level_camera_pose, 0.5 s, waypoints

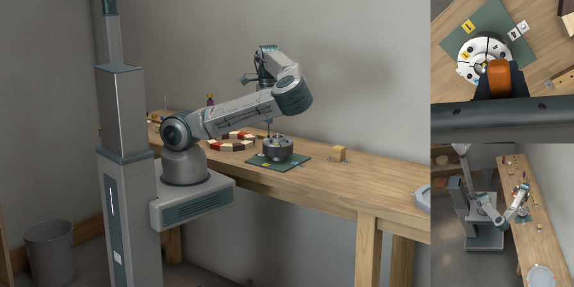R 163 572 1932, -1 100 0, -31 0 95, 17. Base. Camera 720, -1 32 95, 100 4 0
R541643733499600500469500595017 B500500500

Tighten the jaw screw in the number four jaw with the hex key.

R541644733499600500525501597000
